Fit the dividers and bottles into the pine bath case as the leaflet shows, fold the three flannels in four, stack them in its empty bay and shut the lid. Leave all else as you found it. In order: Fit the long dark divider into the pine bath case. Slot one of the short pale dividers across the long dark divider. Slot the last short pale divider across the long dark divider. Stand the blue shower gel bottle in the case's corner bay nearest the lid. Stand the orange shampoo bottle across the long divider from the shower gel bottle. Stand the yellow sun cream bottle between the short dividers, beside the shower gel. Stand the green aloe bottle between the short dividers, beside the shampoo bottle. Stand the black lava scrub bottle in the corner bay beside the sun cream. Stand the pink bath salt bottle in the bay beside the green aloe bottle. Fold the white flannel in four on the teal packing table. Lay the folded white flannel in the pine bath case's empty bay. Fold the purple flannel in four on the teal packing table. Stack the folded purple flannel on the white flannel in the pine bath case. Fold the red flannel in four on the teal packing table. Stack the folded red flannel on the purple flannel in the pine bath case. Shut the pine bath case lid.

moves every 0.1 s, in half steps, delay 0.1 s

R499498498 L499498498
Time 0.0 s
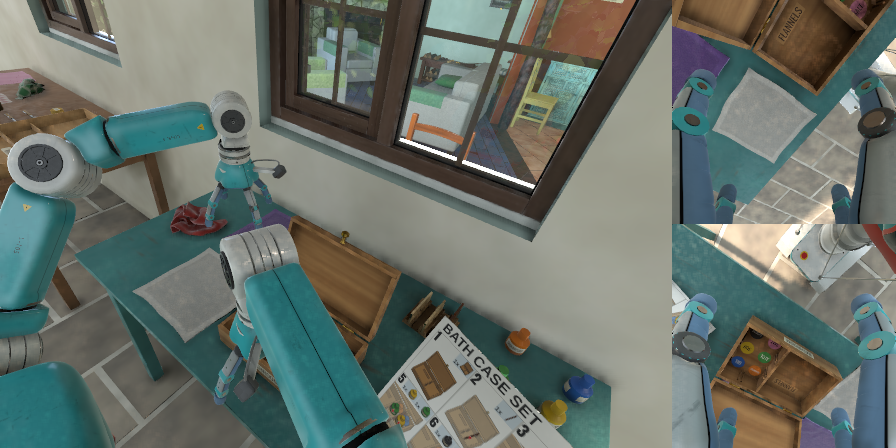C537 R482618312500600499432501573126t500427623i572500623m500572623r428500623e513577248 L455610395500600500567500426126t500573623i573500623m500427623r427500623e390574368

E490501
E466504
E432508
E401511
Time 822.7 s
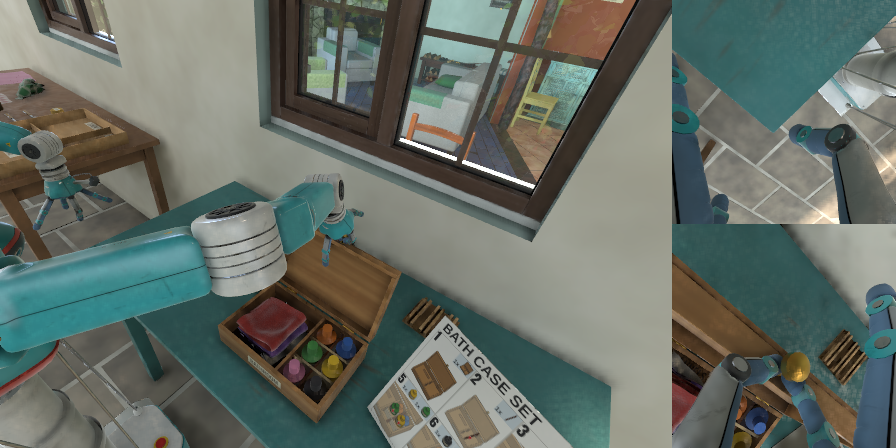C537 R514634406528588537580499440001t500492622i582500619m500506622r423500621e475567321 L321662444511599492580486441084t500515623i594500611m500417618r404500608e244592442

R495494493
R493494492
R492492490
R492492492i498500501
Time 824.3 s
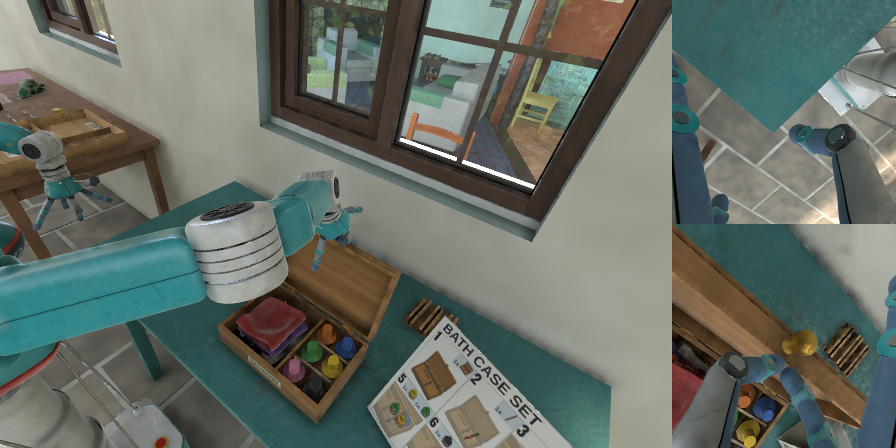C537 R511631402528589536579501438009t500487622i594500610m500509621r406500611e476563316 L321662444511599492580486441084t500515623i594500611m500417618r404500608e244592442

R495464495499520512500t500488500
R495468495499526514500
R498478500501530515500
R500486502503534515500
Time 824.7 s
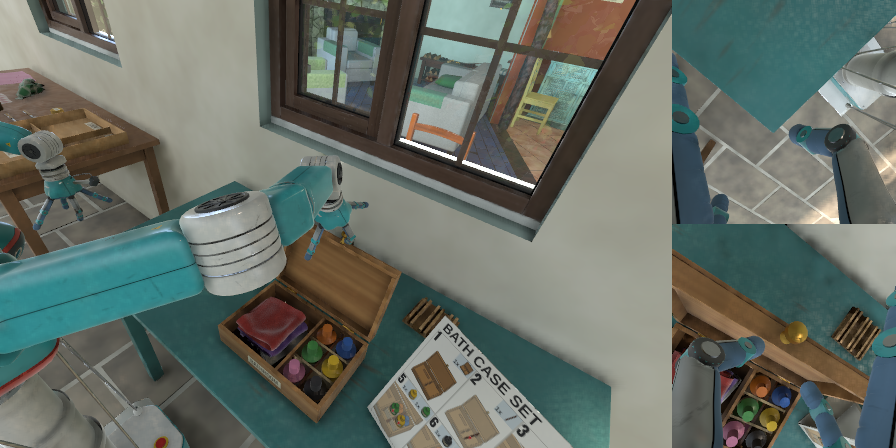C537 R511625401524592532567508426046t500470623i596500609m500529623r404500609e475561316 L320662444511599492580486441084t500515623i594500611m500417618r404500608e244592442

R502492502503536515500t500501500m500500499
R502492502503538515500
R502492502503538513500m500499500
R502494502503536513500
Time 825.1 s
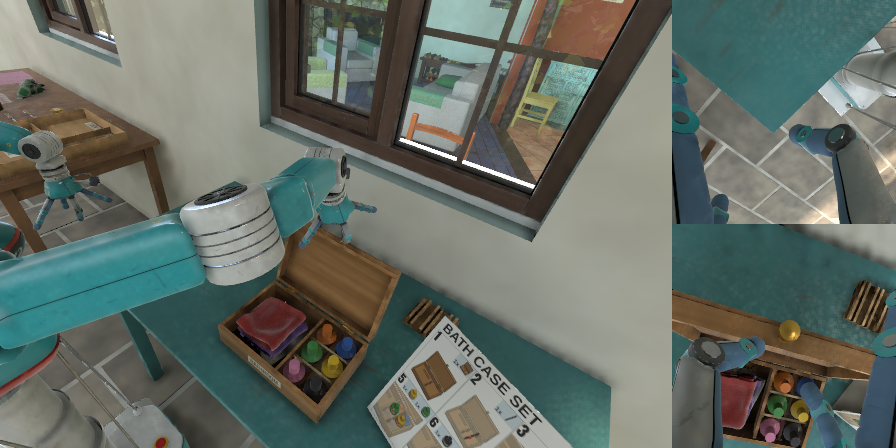C537 R511623402522594527543516411045t500471623i596500609m500529623r404500609e474561320 L321662444511599492580486441084t500515623i594500611m500417618r404500608e244592442

R503494503503536513500
R503494503503538515500
R502492502503538515500
R502492502503538513500
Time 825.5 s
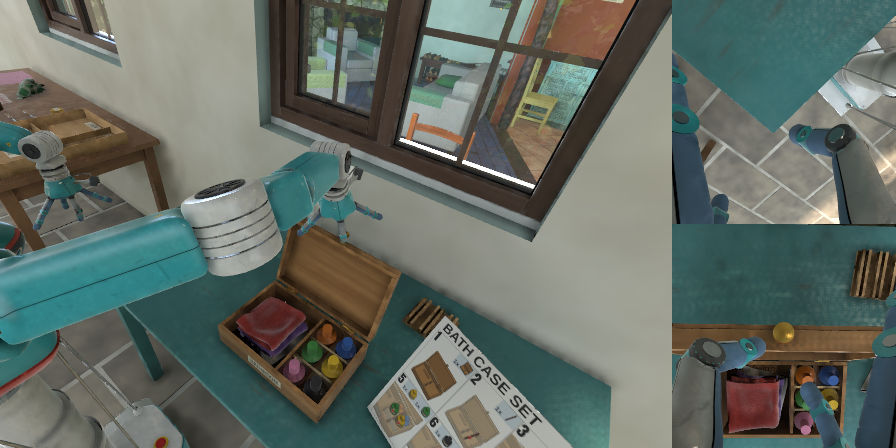C537 R512622403520595524515521403045t500471623i596500609m500529623r404500609e473561323 L321662444511599492580486441084t500515623i594500611m500417618r404500608e244592442

R502492502503536513500
R503494503503536513500
R503496505503536513500
R503498507501538513500
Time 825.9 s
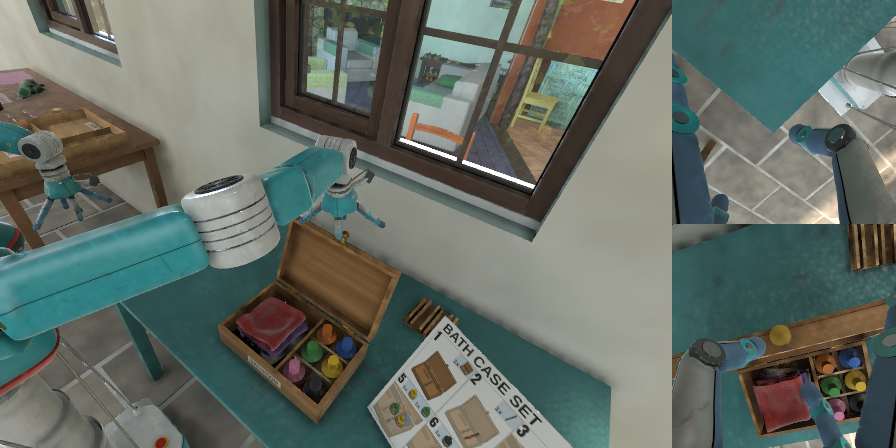C537 R512622404516596521486523404045t500471623i596500609m500529623r404500609e471562327 L321662444511599492580486441084t500515623i594500611m500417618r404500608e244592442

R505500507499538512500
R505502507500538510500
R507500508500536508500
R505500505500530508500
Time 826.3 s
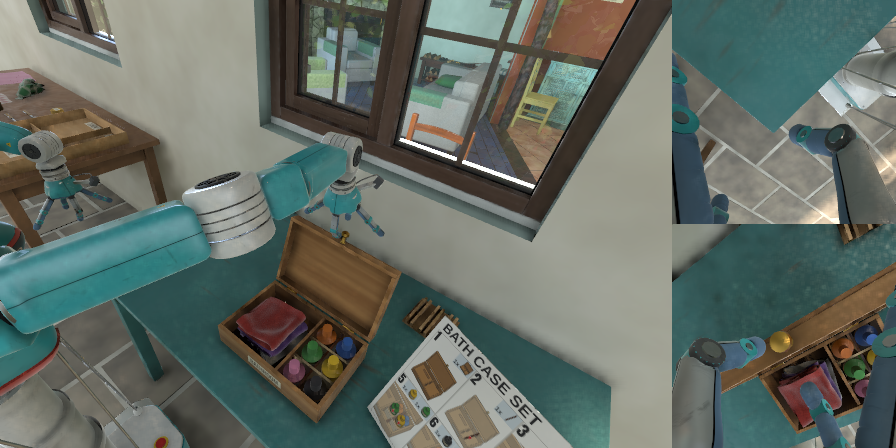C537 R513622405514598517458521412045t500471623i596500609m500529623r404500609e469564333 L321662444511599492580486441084t500515623i594500611m500417618r404500608e244592442

R503500503500524508500
R503498503501518504500
R502498502502512502500
R500498500500506502500
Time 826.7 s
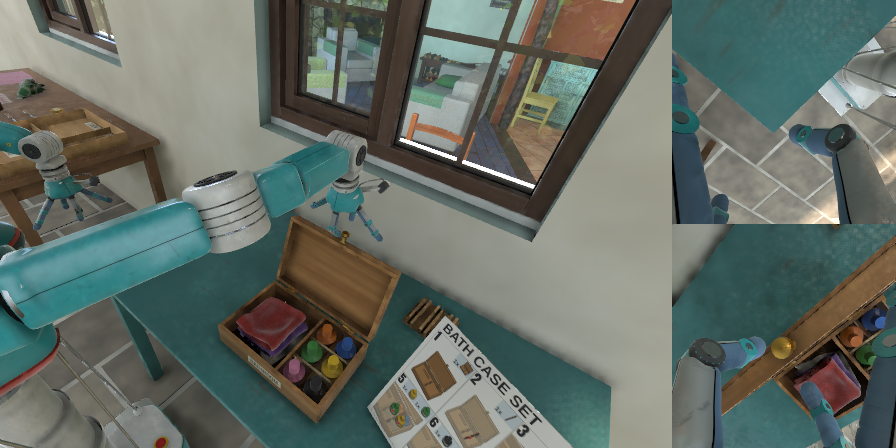C537 R514623406512598516443519420045t500471623i596500609m500529623r404500609e467567338 L321662444511599492580486441084t500515623i594500611m500417618r404500608e244592442

hold
R498496498500500500500
hold
R500496498
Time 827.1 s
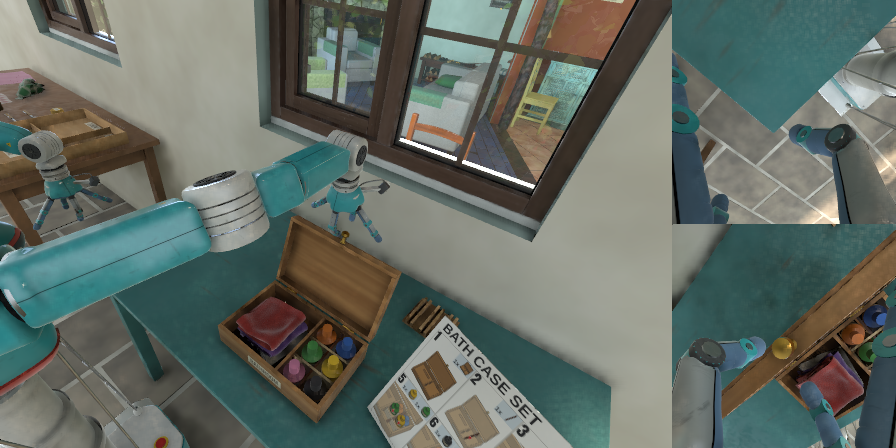C537 R514623406511598515441519421045t500471623i596500609m500529623r404500609e466568339 L321663444511599492580486441084t500515623i594500611m500417618r404500608e244592442

R498498500
R498500500
R500502498
R500504498
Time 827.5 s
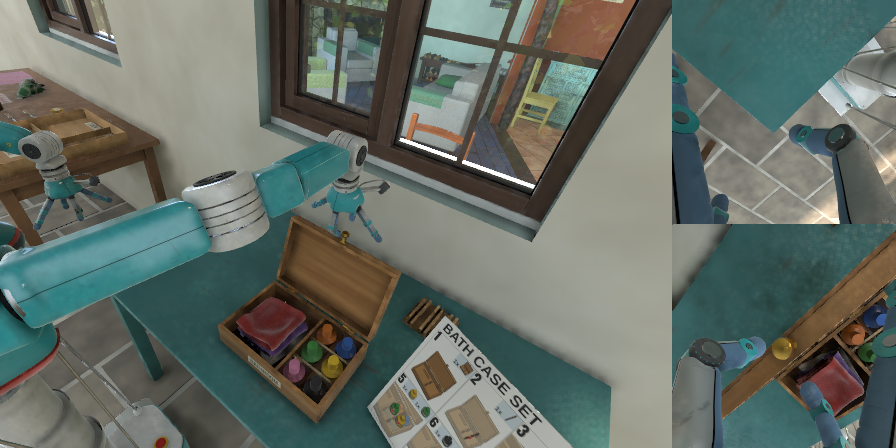C537 R515623406511598515441519421045t500471623i596500609m500529623r404500609e466568339 L321662444511599492580486441084t500515623i594500611m500417618r404500608e244592442

R500506500
R500508502
R500508502
R500508500
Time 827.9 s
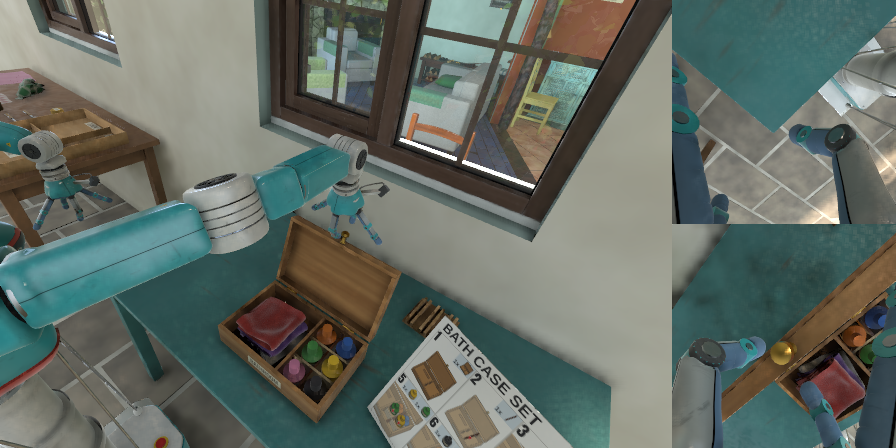C537 R515625407511598515441519421045t500471623i596500609m500529623r404500609e466569340 L321662444511599492580486441084t500515623i594500611m500417618r404500608e244592442

R500508500
R500508502
R500508502
R502508500
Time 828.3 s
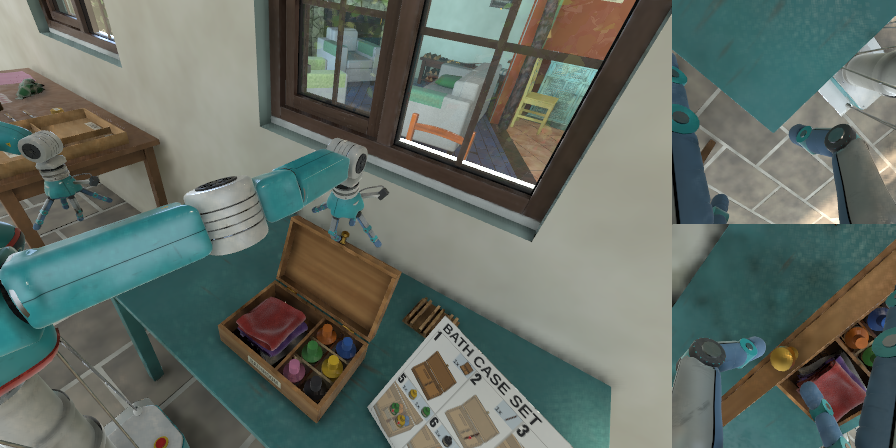C537 R515628407511598515442519421045t500471623i596500609m500529623r404500609e465571341 L321662444511599492580486441084t500515623i594500611m500417618r404500608e244592442

R502508500
R500508500
R500508500
R500508500
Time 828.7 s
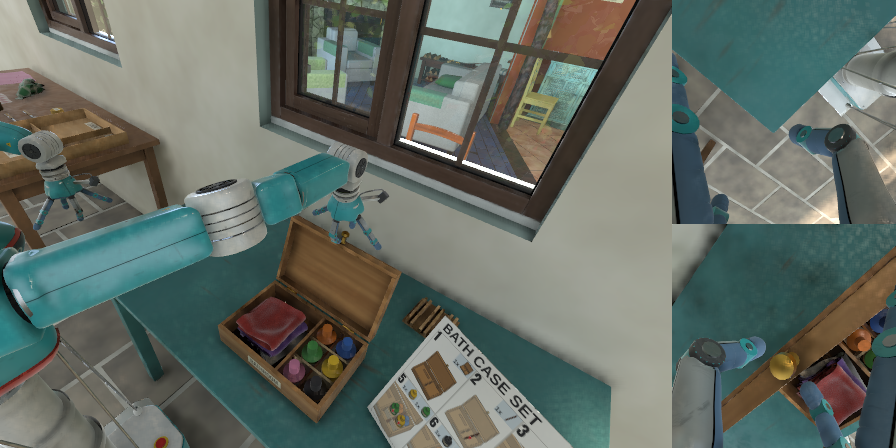C537 R515630408511598515442519421045t500471623i596500609m500529623r404500609e465573342 L321662444511599492580486441084t500515623i594500611m500417618r404500608e244592442

R500508500
R500508500
R500506500
R500502500
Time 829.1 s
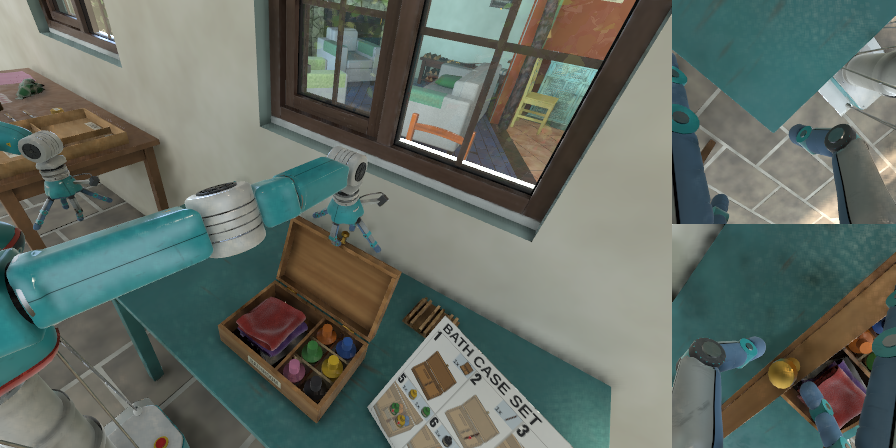C537 R516632408511598515442519421045t500471623i596500609m500529623r404500609e464575343 L321662444511599492580486441084t500515623i594500611m500417618r404500608e244592442

hold
hold
Rm500499500
Rt500508500m500490500
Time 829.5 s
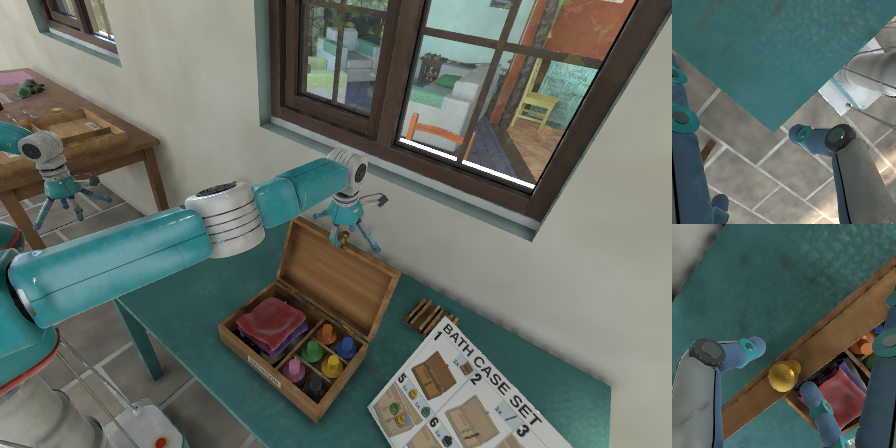C537 R516633408511598515442519421045t500471623i596500609m500529623r404500609e464575344 L321662444511599492580486441084t500515623i594500611m500417618r404500608e244592442

Rt500502500m500497499
Rt500506498i499500501m500491497r501500501
Rt500504500i501500499m500494499r500500499
Rm500501500
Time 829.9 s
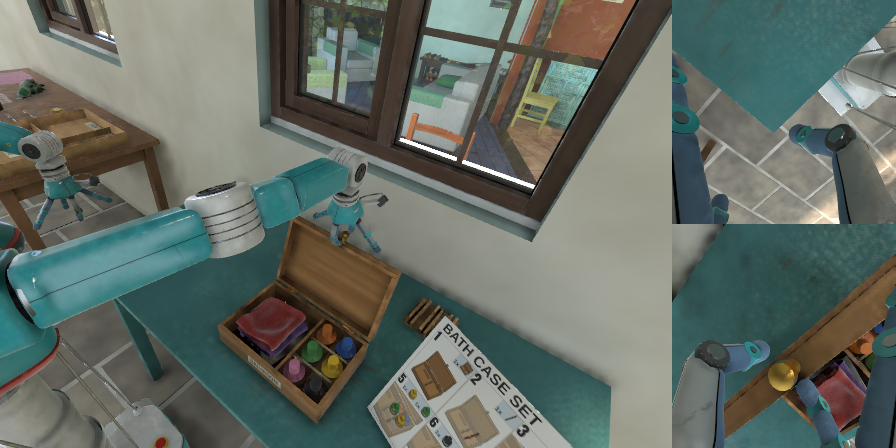C537 R516633408511598515442519421035t500476622i595500609m500524623r404500609e464575344 L320662444511599492580486441084t500515623i594500611m500417618r404500608e244592442

Ri501500499
Rt500503501
Rt500503499m500493498r498500498
Rt500504498i499500501m500489497r499500499
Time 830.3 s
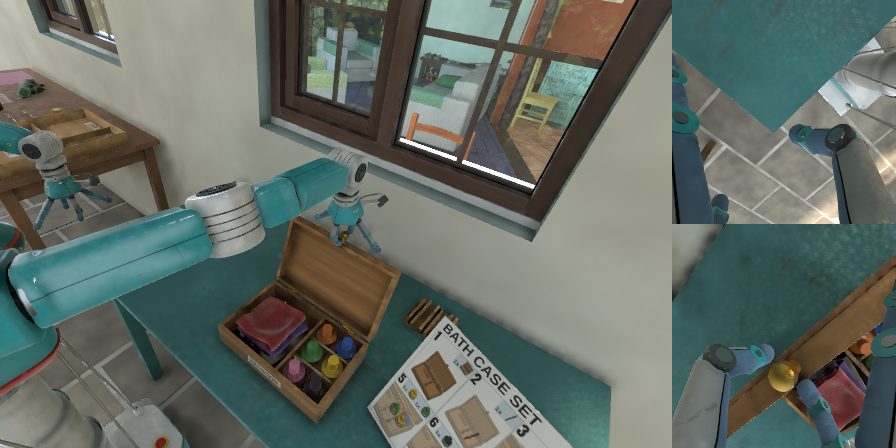C537 R516633408511598515442519421032t500480623i595500610m500525623r407500611e464575344 L321662444511599492580486441084t500515623i594500611m500417618r404500608e244592442

Ri497500502r501500501
Ri497500503
Rt500502499i497500502m500490497r501500501
Rt500503499i495500504m500489496r501500501
Rt500504498i495500504m500487495r502500502
